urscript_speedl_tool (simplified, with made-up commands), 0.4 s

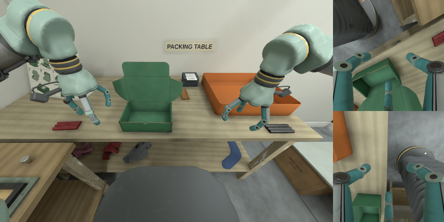R 278 304 298, -4 100 3, -47 1 -88, 89, tips 0 -53 147, 46 26 147, -46 26 147. L -254 265 291, 0 100 1, -100 0 0, 89, tips 0 52 147, 46 -26 147, -45 -26 147. Base. Head 0 42. Camera 458, 0 67 74, 100 0 0

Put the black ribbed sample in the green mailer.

right: speedl(in_tool([-0.005, -0.004, 0.002, -0.01, 0.00, 0.00]), a=5)
right: rq_move(95)
right: set_thumb([0.000, 0.000, 0.000])
right: set_index([0.000, 0.000, 0.000])
right: set_middle([0.000, 0.000, 0.000])
left: speedl(in_tool([-0.006, 0.002, 0.003, 0.00, 0.00, 0.00]), a=5)
left: rq_move(95)
left: set_thumb([0.000, 0.000, 0.000])
left: set_index([0.000, 0.000, 0.000])
left: set_middle([0.000, 0.000, 0.000])
set_base([0.002, 0.001, 0.001])
set_head([0.00, 0.00])
